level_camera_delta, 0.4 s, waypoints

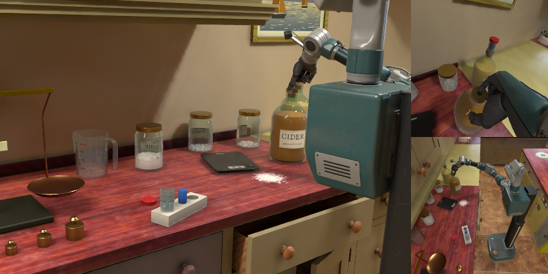R 328 240 1786, -38 91 14, 35 0 94, 33, tips 14 14 124, 15 80 125, 6 44 73, -10 40 65, -22 40 58. Base. Camera 1452, 1 24 97, 100 -3 0

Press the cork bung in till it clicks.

R501524498500500500499t500500500i500500501m500500500r500500501l500500501
